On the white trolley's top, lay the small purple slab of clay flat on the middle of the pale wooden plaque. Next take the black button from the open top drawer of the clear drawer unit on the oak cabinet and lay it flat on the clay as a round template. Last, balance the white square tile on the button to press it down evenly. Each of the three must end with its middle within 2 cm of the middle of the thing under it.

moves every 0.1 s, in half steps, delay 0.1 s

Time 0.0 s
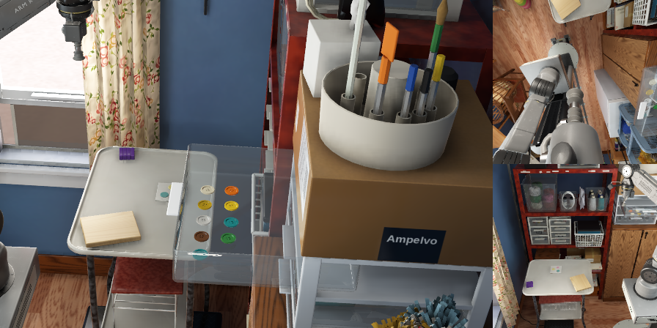C532 R427660600501600502600499501040e368653551

hold
B505500500
B518500500
B533499500
B541498500
B538499500
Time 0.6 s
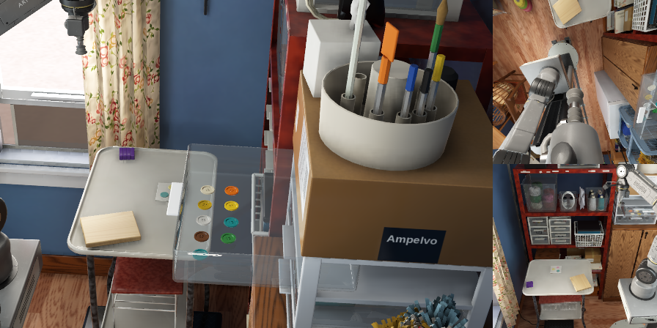C532 R427660610501600502600499501040e368653558

hold
hold
hold
hold
hold
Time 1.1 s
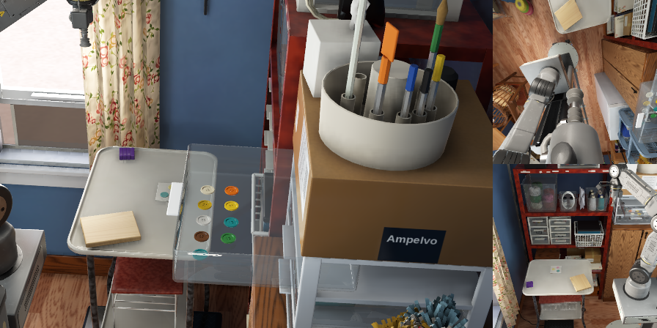C532 R427660617501600502600499501040e368653568

hold
hold
hold
hold
hold
R499514516502498498500
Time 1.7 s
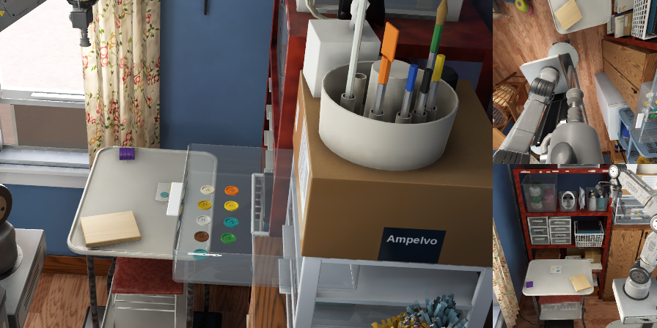C532 R427660617501600502600499501040e368653568

R499530534504496498500
R498548554508492494500
R498562572512488486500
R497568580517484481500
R499572582521482479500
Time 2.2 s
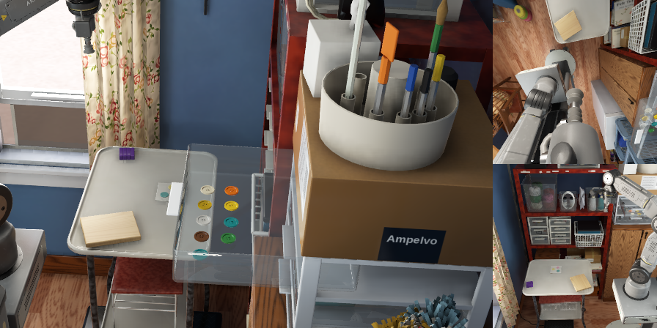C532 R427670628506600508600493506040e367653567

R499572584523482479500
R497572584523480479500
R499572584517480481500
R499572584512478486500
R499574586508476492500
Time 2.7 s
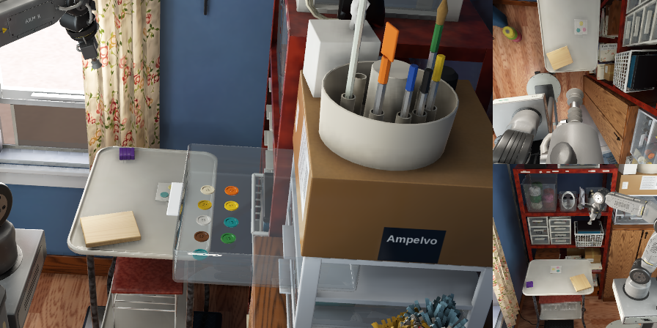C532 R426689651521594528594473521040e367653566

R497574586504476494500
R497574584502476494500
R499574584500476494500
R499572584500474494500
R499572584500474494500
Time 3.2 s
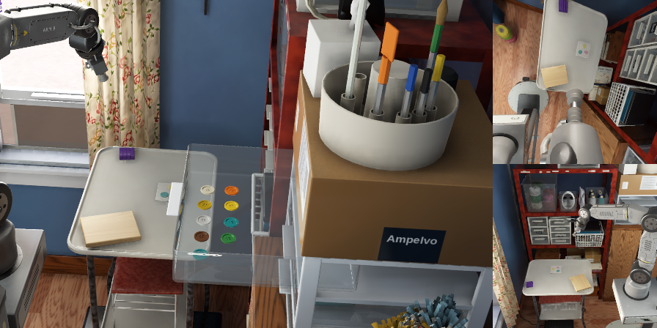C532 R426709675520592535585466540040e374653581

R497572584500476492500
R497574584500476492500
R499572584500476492500
R499572584502476492500
R499572584502476492500
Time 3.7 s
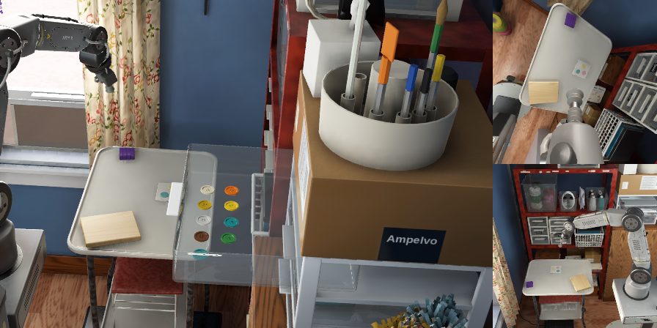C532 R425730698517591538571462559040e383658603

R499572584500476492500
R499572584500478492500
R499572582502480492500
R497572582500480492500
R497572584498480494500
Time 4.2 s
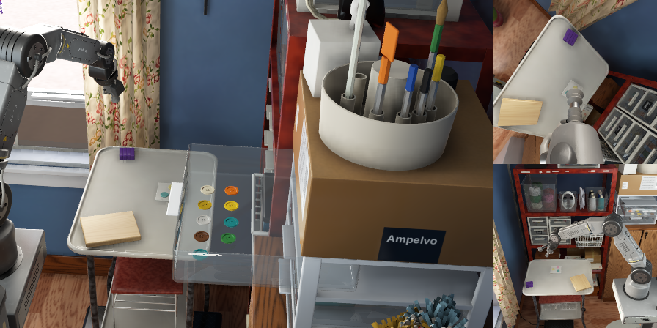C532 R425750721515590541554457573040e390671625

R499572584496482496500
R501572582492484498500
R499570582492484498500
R498566578494486498500
R500552560498492498500
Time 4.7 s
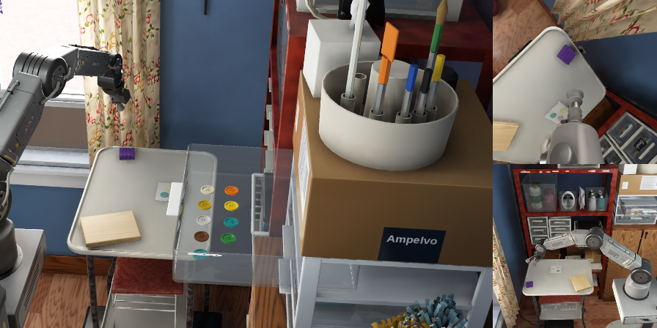C532 R424770744511592538539461583040e395696646

R499536542500496498500
R501516520
hold
hold
R500500500
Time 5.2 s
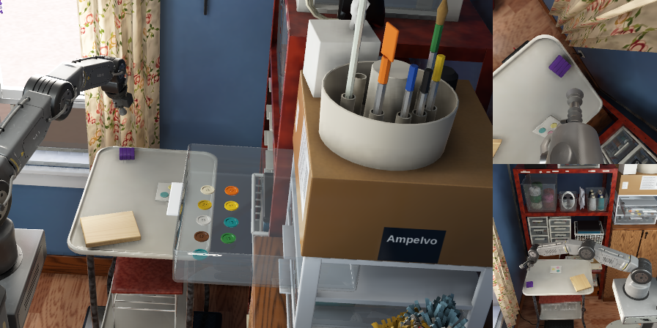C532 R424778753511592537535461585040e395713653

hold
R500508500e504508498
R500522500e504522498
R500538500e502536500
R500548500e500544500
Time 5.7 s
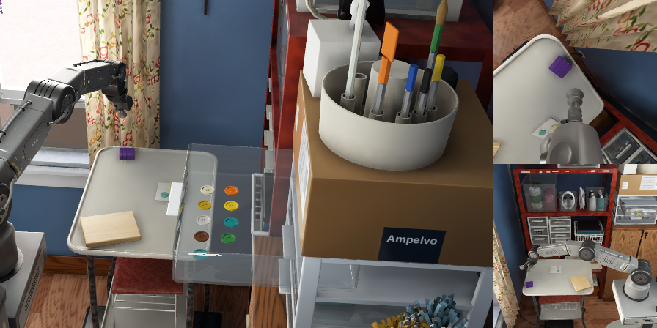C532 R424782754511592537535461585040e396715653

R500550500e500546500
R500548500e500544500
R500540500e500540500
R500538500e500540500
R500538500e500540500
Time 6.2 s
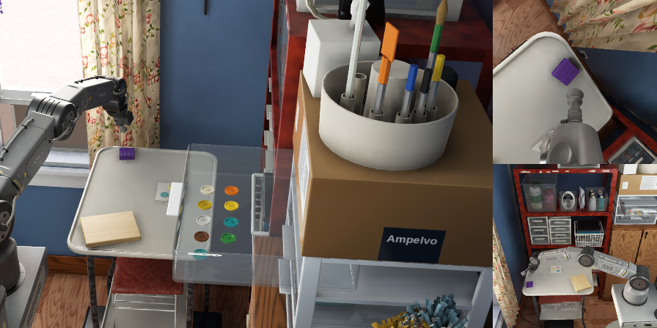C532 R424794753511592537535461585040e396727653

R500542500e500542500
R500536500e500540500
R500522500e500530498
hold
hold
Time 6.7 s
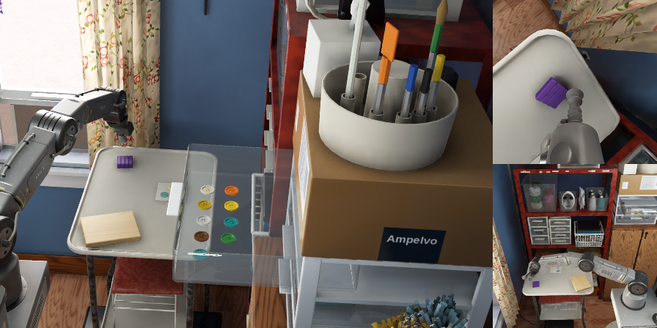C532 R424803754511592537535461585040e396738653

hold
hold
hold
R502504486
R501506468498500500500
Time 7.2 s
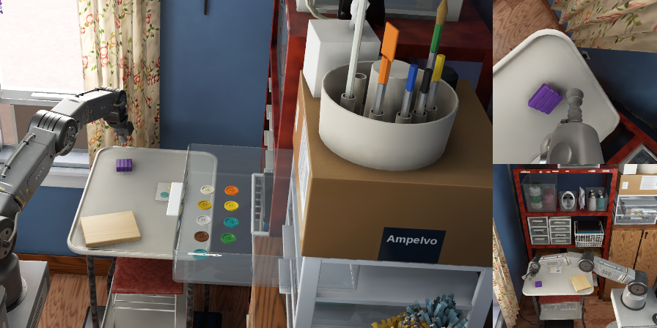C532 R424803753511592537535461585040e396738653

R502506448496502500500
R504510436496504500500
R504508442496504500500
R503506458
R501504478
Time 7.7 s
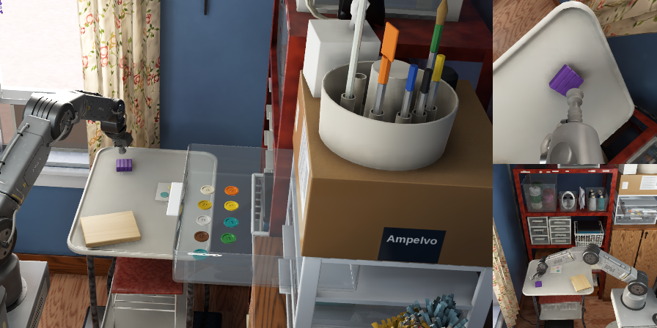C532 R424805739512593535537464586040e396723647

hold
hold
hold
R500514504498500502460
R502530510494500502500
R504542512492500502500
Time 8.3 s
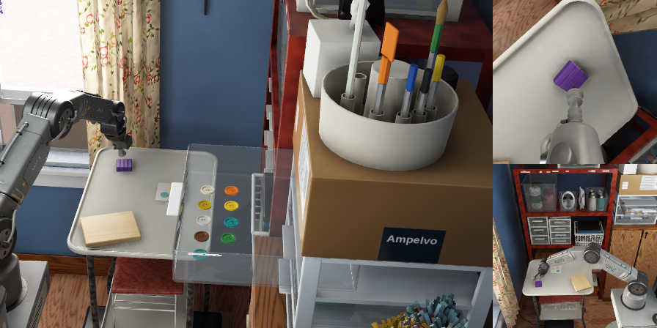C532 R425806738511593534537465586040e396722646

R502542512494500502500
R502532512
R502520510
R502512508
R502510508
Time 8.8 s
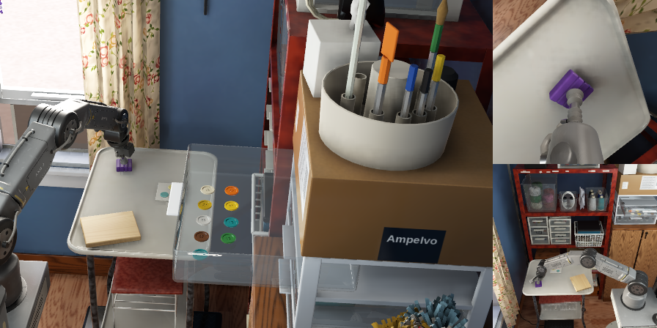C532 R425815741510595530538469587000e397732650

hold
hold
R500504500
hold
R500502502
